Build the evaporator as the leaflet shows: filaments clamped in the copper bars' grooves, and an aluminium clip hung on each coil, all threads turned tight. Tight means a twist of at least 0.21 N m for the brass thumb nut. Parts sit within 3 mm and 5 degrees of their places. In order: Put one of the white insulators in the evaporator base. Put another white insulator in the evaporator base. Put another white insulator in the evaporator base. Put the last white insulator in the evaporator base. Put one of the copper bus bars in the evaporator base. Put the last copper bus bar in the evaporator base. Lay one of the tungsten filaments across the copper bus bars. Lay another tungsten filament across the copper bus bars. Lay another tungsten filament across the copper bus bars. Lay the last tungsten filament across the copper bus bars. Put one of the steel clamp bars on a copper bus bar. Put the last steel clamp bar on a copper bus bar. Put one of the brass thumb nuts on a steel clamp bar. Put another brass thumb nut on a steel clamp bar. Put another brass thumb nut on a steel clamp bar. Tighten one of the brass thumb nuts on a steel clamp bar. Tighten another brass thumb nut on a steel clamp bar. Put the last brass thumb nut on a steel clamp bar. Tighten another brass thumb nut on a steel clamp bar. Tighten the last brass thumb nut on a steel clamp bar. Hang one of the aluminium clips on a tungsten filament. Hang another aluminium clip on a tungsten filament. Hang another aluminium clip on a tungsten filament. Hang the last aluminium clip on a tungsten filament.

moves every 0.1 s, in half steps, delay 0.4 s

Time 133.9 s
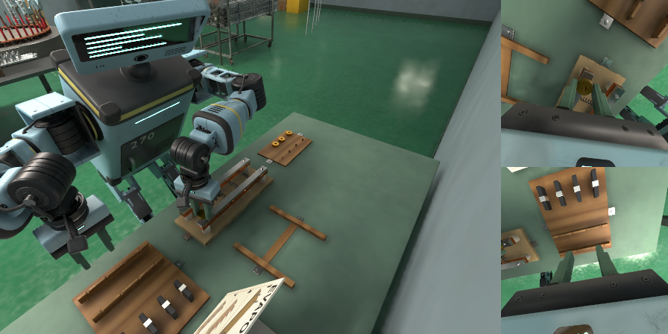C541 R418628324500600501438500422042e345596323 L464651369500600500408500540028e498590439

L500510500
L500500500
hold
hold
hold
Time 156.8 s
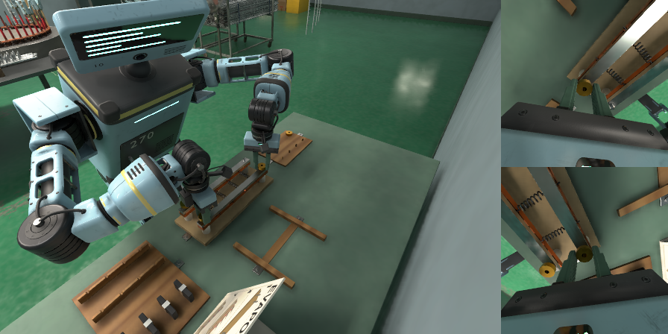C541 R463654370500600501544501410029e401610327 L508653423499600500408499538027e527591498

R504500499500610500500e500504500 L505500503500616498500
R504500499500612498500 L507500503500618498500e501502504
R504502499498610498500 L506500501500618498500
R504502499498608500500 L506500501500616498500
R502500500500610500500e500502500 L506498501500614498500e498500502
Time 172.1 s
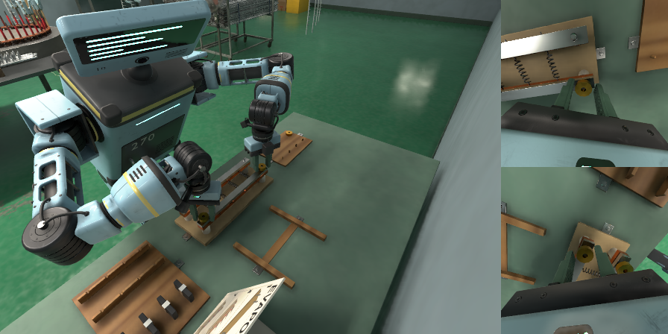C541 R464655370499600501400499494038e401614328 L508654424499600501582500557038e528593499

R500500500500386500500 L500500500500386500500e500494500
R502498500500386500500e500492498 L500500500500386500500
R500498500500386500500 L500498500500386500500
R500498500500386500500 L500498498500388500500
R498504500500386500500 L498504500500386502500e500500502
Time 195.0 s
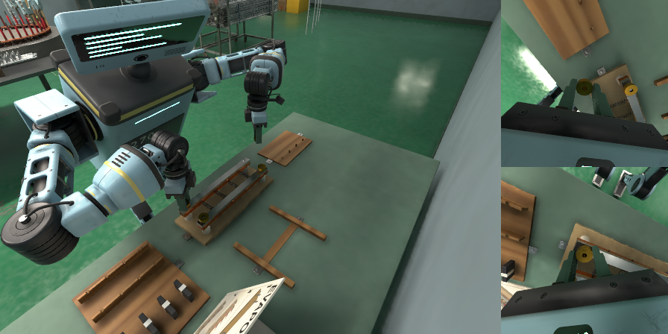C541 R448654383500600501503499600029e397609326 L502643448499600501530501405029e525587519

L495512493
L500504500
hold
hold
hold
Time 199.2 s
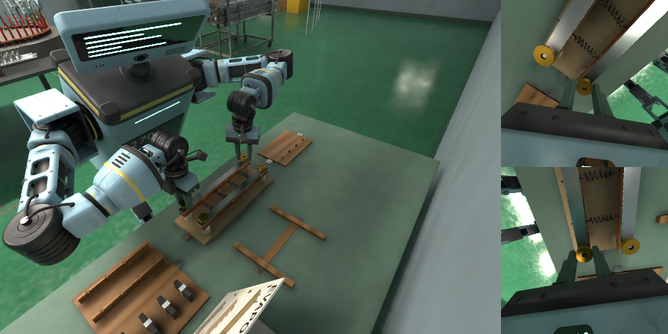C541 R448654383499600501570501429029e397610326 L492653436500600501408500538029e528593505

R502500500500604500500 L500500500500616500500e500502498
R502500500500604500500 L500500500500618500500
R502500500500604500500e500498500 L500500500500618500500
R502500500500606500500 L500500500500618500500
R502500500500604500500 L500500500500616500500e500500498
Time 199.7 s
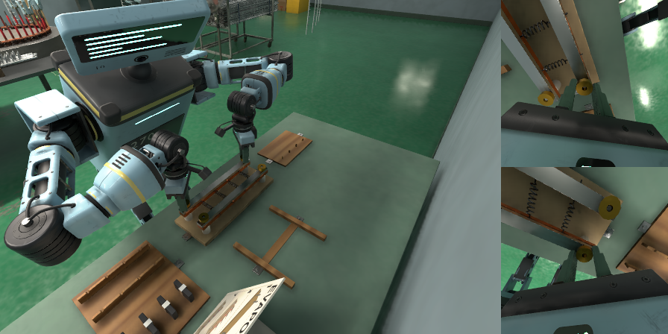C541 R448654383499600501491501400029e397611326 L492653436500600501480499598029e528595505

R502500500500604500500 L500500500500618500500
R502500500500604500500 L500500500500618500500
R502500500500606500500e500496500 L500500500500618500500e500502500
R500500500500598500500 L500500500500608500500
R500500500500562500500 L500500500500568500500
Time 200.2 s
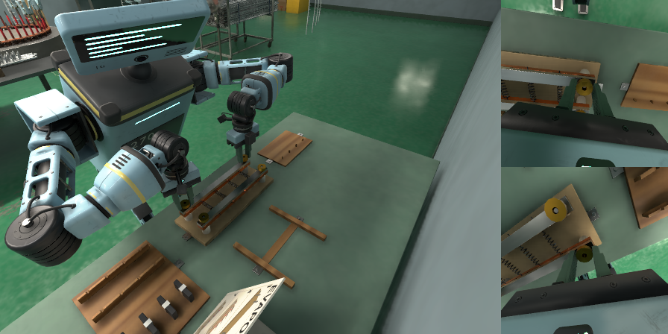C541 R448654383499600501413500451029e397611326 L492653436500600501577500564029e528595505

R500500500500524500500 L500500500500526500500
hold
hold
R500500500500500500510 L500500500500500500510
R500500500500500500509 L500500500500500500509
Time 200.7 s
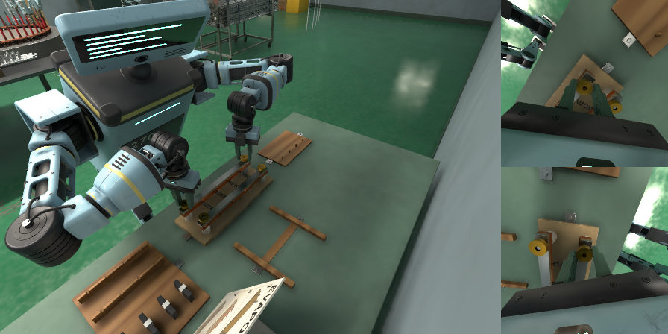C541 R448654383500600502406499533029e397612326 L492653436500600501597501474029e528596505

hold
hold
R500500500500492500500 L500500500500492500500
R500500500500452500500 L500500500500452500500
R500500500500408500500 L500500500500410500500e500496502
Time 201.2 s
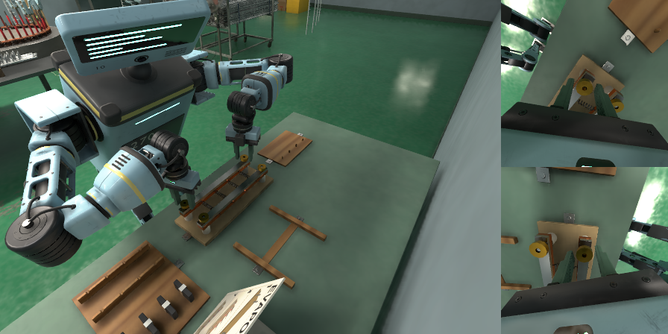C541 R448654383500600502406499534038e397612326 L492653436500600501596501473038e528596505

R500500500500388500500 L500500500500388500500
R500500500500384500500 L500500500500384500500e500494502
R500500500500384500500e502494502 L500500500500386500500
R500500500500384500500 L500500500500386500500
R502500500500386500500 L500500500500384500500
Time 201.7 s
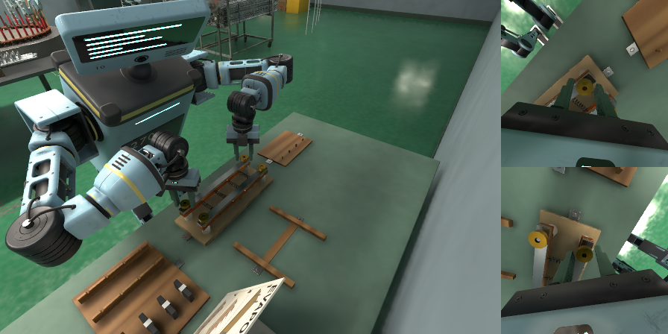C541 R448654383499600502401500489038e397612326 L492653436500600501598500518038e528596505

R500502500500386500500 L500502500500384500500e500496500
R500500500500384500500e500492498 L500500500500384500500
R500500500500386500500 L498498500500386500500
R500498500500384500500 L500498500500384500500
R500500500500384500500 L500500500500384502500e500496502
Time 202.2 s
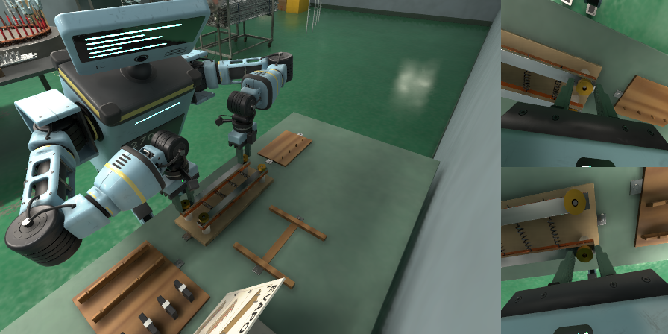C541 R448654383499600501462501408038e397611326 L492653436500600500531500595038e528595505

R500500500500384500500e500496500 L500500500500386502500
R500500500500384500500 L500500500500384500500
R502498500500386500500 L502500498500386500500
R500502500500384500500 L500504500502384500500
R500498500502384500500e498494498 L500498500502384500500e500494498
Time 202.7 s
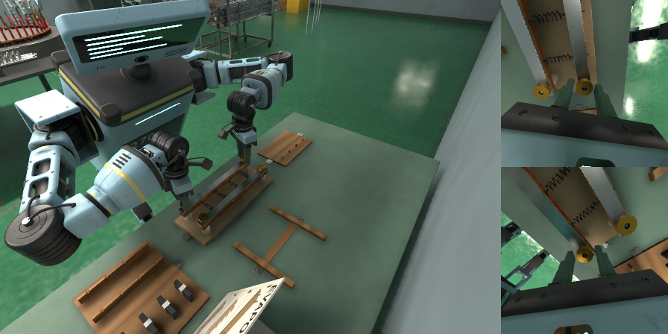C541 R448654383499600501554501416038e397611326 L492653436500600500440499580038e528594505

R498500500500384500500 L498498500500384500500
R500500500500386500500 L500500500500386500500e501492504
R500502500500384500500 L500502500500384500500
R502500500500384500500 L500500500500384500500
R500500500500394500487e498494498 L500500500500394500487e498492500
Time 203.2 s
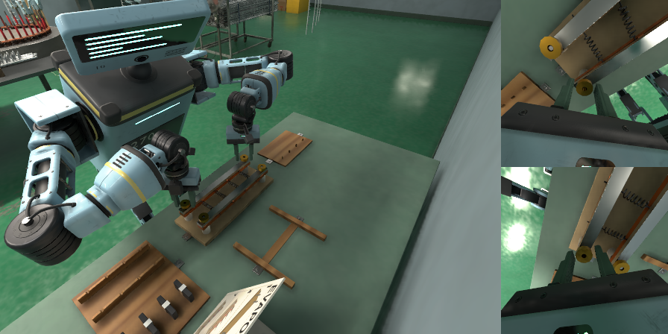C541 R448654383499600501600501507038e397610326 L492653436500600501401500486038e528593504

R500500500500432500500 L500500500500432500500
L500500500500474500500
hold
R500500500502508500500 L500500500500508500500
R500500500502548500500 L500500500500548500500
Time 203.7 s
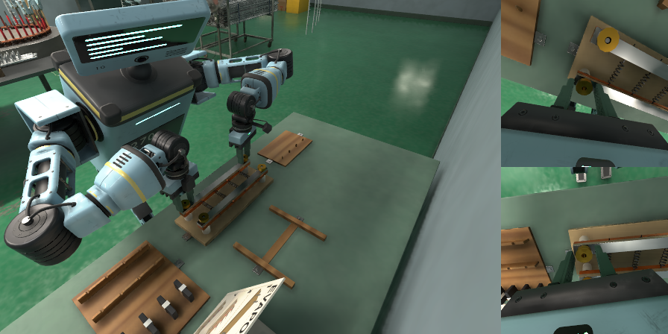C541 R448654383499600501538500593030e397609326 L492653436500600501469501405030e528591504

R500500500500590500500 L500500500500590500500
R500500500500612500500 L500500500498612500500e500504502
R500500500500616500500e500498500 L500500500500616500500
R500500500500616500500 L500500500500616500500
R500500500500614500500 L500500500500614500500
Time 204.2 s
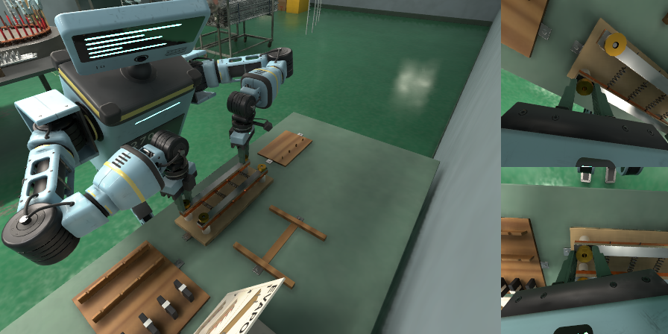C541 R448654383499600501555499584029e397610326 L492653436500600501452501413029e528592504

R500500500500616500500 L500500500500616500500
R500500500500616500500 L500500500500616500500e500502500
R500500502500614500500 L500500500500614500500
R500500502500616500500e502496500 L500500500500616500500
R500500500500616500500 L500500500500616500500
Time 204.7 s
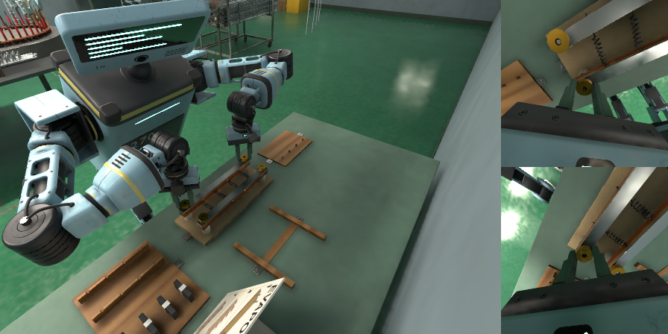C541 R448654383499600501600501504029e397610326 L492654436500600501401500489029e528593505

R500500500500616500500 L500500500500616500500e500502498
R502500500500614500500 L500500500500614500500
R502500500500614500500 L500500500500614500500
R502500500500616500500 L500500500500616500500e500498500
R502500500500618500500 L498500500500618500500
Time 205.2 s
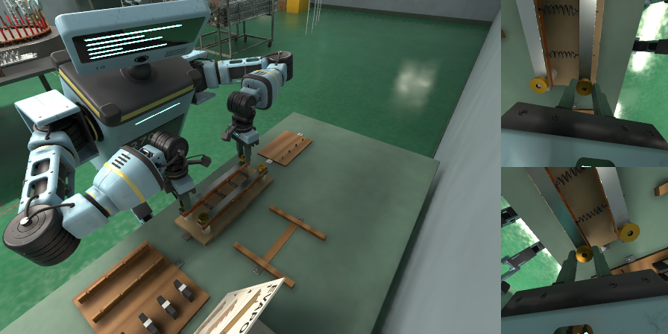C541 R448654383500600501541501409029e397610326 L492654436500600501453499588029e528594505

R502500500500616500500e500498500 L498500500500616500500
R502500500500616500500 L500500500500614502500
R502500500500616500500 L500500500500616500500
R502500500500616500500 L500500500500616500500e500500498
R502500500500614500500 L500500500500616500500
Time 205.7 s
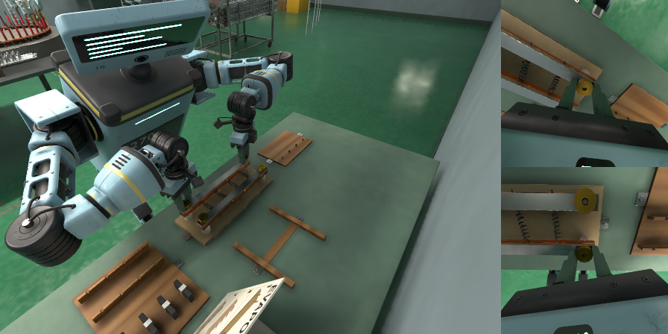C541 R448654383499600501440501420029e397611326 L492654436500600501555500584029e528595505

R500500500500608500500e500498500 L500500500500608500500
R500500500500570500500 L500500500500568500500
L500498500500526500500
R500500500500504500500
hold
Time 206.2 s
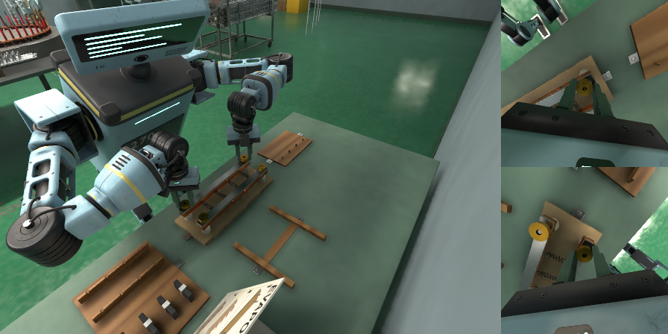C541 R448654383499600501400499503029e397612326 L492654436500600501600500504029e528596505

hold
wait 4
R500500500500500500510 L500496500500500500510
R500500500500500500509 L500496500500500500509
hold
hold
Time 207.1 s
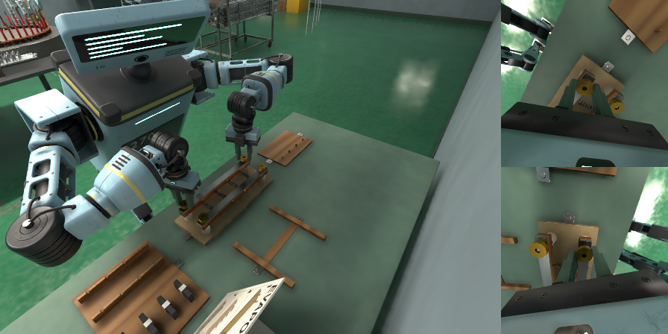C541 R448654383500600501406499534029e397612326 L492654436500600501596501473029e528596505

R500500500500474500500 L500502500500474500500
R500500500500430500500 L500502500500430500500
R500500500500398500500 L500500500500398500500e500496502
R500500500500388500500 L500500500500388500500
R500500500500386500500e500492500 L500500500500386500500e502492500
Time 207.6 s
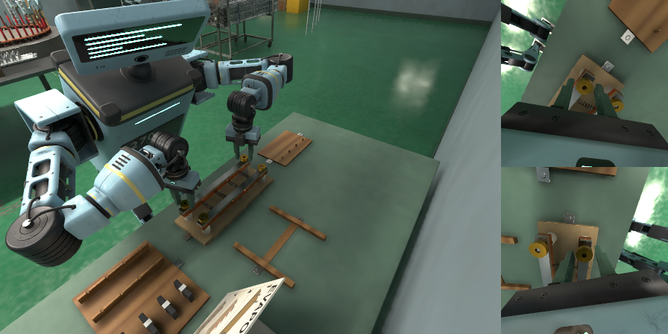C541 R448654383500600501406499534038e397612326 L492653436500600501596501473038e528596505

R500500500500386500500 L500500500500386500500
R500500500500386500500 L500500500500386500500
R500500500500386500500 L498500502500386500500e500496502
R500500500500386500500e500494498 L500500500500386500500
R500500500500386500500 L500500500500386500500
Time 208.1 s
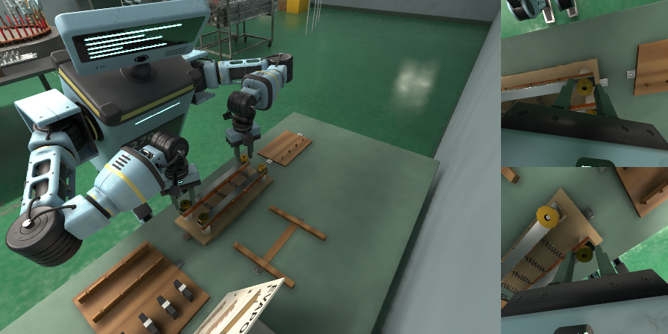C541 R448654383499600501419500442038e397611326 L492653436500600501577500564038e528595505

R502498500500384500500 L500500500500384500500
R500502500500386500500 L500502500500386502500e500498502
R500500500500386500500 L500498500500386500500
R500500500500386500500e500494500 L500498500500386500500e500492498
R500500500500386500500 L500500500500386500500
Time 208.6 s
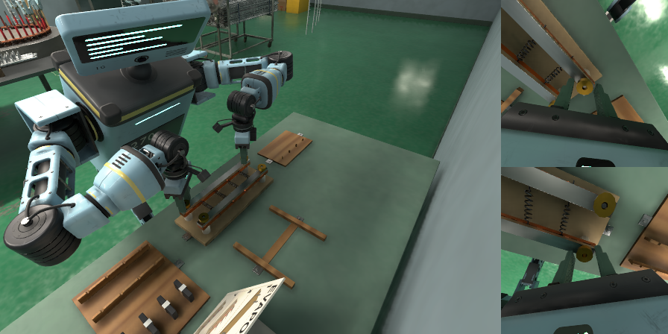C541 R448654383499600501500501400038e397610326 L492653436500600500492500600038e528594505

R500500500500386500500 L500502500500386500500e500494500
R500500500500386500500 L500502500500386502500
R500498500500386500500 L500498500500386500500
R500500500500386500500e498494498 L500498500500386500500e500492498
R500500500500386500500 L500500500500388500500
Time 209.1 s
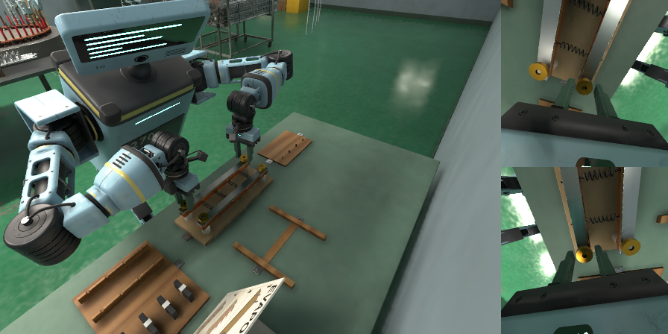C541 R448654383499600501592501461038e397610326 L492653436500600500405500532038e528593505

R500500500500388500500 L500500500500388500500
R500502500500386500500 L500502500500386502500e500494498
R500500500502386500500 L500500500500386500500
R500500500502386500500e498494498 L500500500500384500500
R500500500500386500500 L500500500500386500500
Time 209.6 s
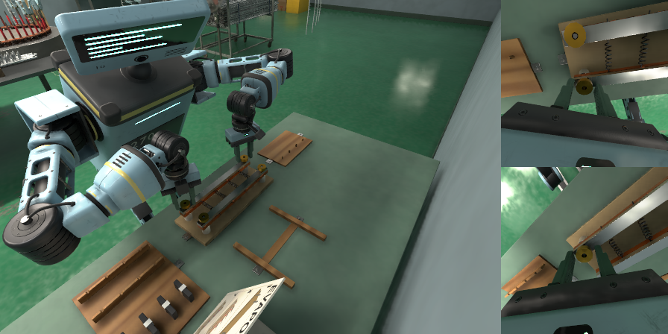C541 R448654383499600501579500561038e397610326 L492653436500600501425501434038e528592505

R500500500500386500500 L500500500500386500500e500492500
R500500500500410500487 L500500500500410500487
R500500498500456500500 L500500500500456500500
hold
hold
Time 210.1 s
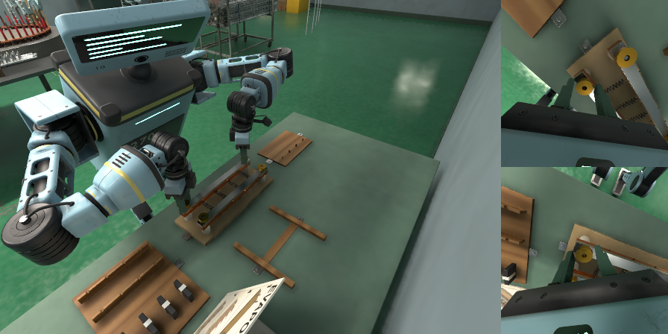C541 R448654383499600501486499599038e397609326 L492653436500600501521501402038e528590504

hold
hold
R500502500500548500500 L500500500500546500500
R500502500500594500500e500504498 L500500500500594500500e500502500
R500502500500612500500 L500500500500612500500
R500502500500616500500 L500500500500614500500
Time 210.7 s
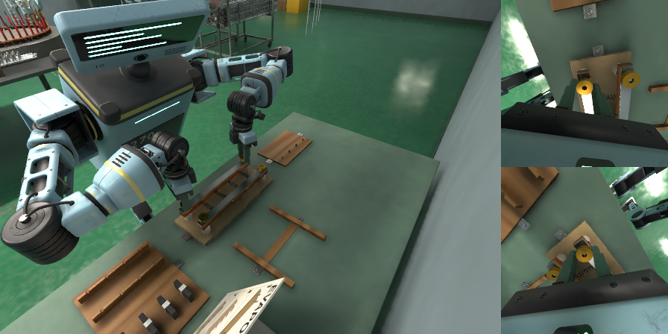C541 R448654383499600501457499590029e397609326 L492653436500600501549501413029e527590504

R500502500500616500500 L500500500500614500500e502504502
R500502500500612500500 L500500500500614500500
R500502500500614500500e500498500 L500500500500616500500e500502500
R500502502500614500500 L500500500500614500500
R500502502500616500500 L500500500500614500500
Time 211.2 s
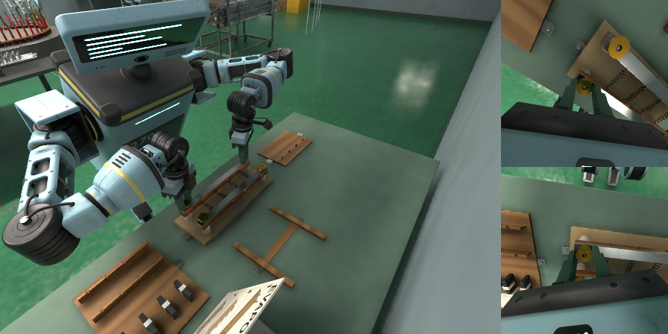C541 R448654383499600501550499587029e397610326 L492653436500600501457501410029e528591505

R500502502500614500500 L500500500500614500500e500500500
R500502502500612500500 L500500500500614500500
R500502502500612500500 L500500500500612500500
R500502502500614500500e502500500 L500500500500614500500
R500502502500616500500 L500500500500616500500e500504498
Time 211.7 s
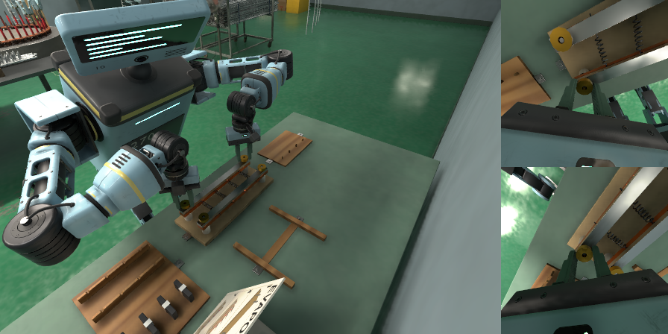C541 R448654382500600501600501498029e397610326 L492653436500600501400500495029e528593505

R502502502500614500500 L500500500500614500500
R502502502502614500500 L500500500500614500500e500500500
R502502502502616500500 L500500500500614500500
R502502502500616500500 L500500500500614500500
R502502500500614500500 L500500500500614500500e500500500
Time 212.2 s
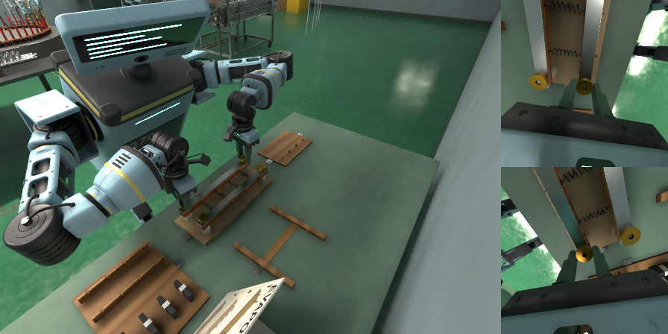C541 R448654383499600501549501413029e397610326 L492653436500600501445499584029e528594505

R502502500500612498500 L500500500500614500500
R502502500500614498500e498498498 L500500500500616500500
R502502500500616500500 L500500500500614500500
R502502500500616500500 L500500500500614500500e500504498
R502502500500614500500 L500500500500614500500
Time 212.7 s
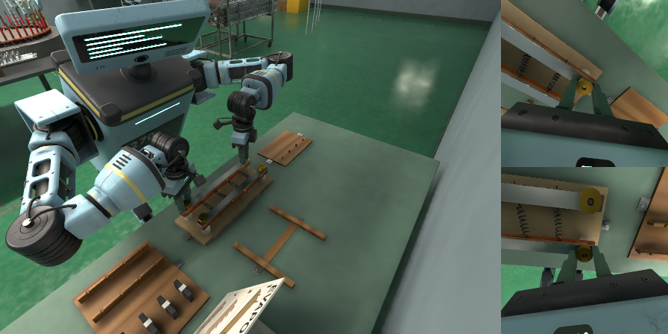C541 R448654383499600501448501415029e397612326 L492653436500600501546500589029e528595505

R502500500500612500500 L500500500500614500500e500498500
R502500500500606500500 L500500500500608500500
R500500500500568500500 L500500500500566500500
L500500500500524500500
hold
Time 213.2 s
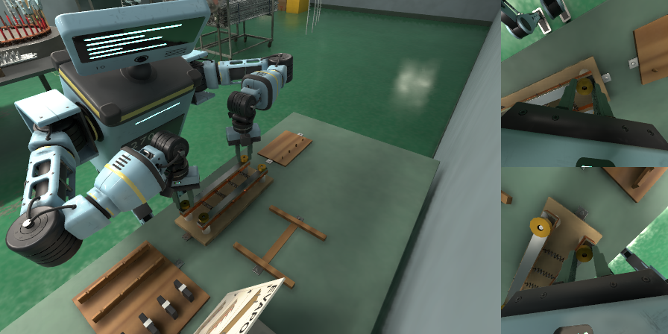C541 R448654383499600502400499504029e397612326 L492654436500600501600500503029e528596505

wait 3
L500502500
hold
hold
R500500500500500500510 L500502500500500500510
R500500500500500500509 L500502500500500500509
hold
hold
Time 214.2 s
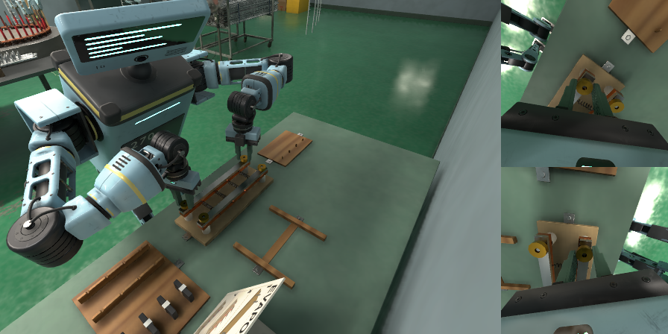C541 R448654383499600502406499533029e397612326 L492654436499600501596501473029e528596505

R500500500500476500500 L500500500500474500500
R500500500500430500500 L500500500500430500500
R500500500500398500500e500494498 L500500500500398500500e500494500
R500500500500388500500 L500500500500388500500
R500500500500386500500 L500500500500386500500
